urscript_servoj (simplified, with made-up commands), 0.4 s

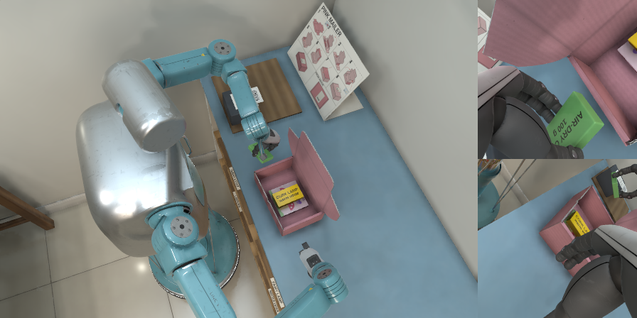R joints 64 83 -73 104 -68 62 91, 387 -389 139, 22 -12 -97, -8 99 -14, 93, tips 15 -8 124, 21 101 125, 4 101 125. L joints 80 17 -90 109 61 -101 101, 380 43 135, -35 5 -93, -92 -22 33, 44, tips 16 -18 124, 20 -77 125, 4 -77 125. Torso joints 391. Base. Camera 143 -540 1354, 11 43 -90, 94 -33 -4
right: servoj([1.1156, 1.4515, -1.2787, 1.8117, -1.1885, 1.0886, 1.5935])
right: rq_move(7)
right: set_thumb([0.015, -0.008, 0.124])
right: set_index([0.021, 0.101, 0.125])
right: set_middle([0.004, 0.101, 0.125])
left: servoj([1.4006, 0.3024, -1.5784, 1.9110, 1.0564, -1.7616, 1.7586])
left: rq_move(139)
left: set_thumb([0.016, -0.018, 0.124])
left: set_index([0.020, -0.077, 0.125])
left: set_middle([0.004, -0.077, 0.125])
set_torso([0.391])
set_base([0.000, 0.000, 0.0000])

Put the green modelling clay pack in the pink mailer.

right: servoj([1.1144, 1.4516, -1.2794, 1.8109, -1.1874, 1.0870, 1.5914])
right: rq_move(8)
left: servoj([1.4235, -0.0534, -1.6389, 1.6423, 0.9451, -1.7317, 1.7036])
left: rq_move(179)
left: set_thumb([0.018, -0.055, 0.112])
left: set_index([0.020, -0.052, 0.119])
left: set_middle([0.004, -0.062, 0.121])
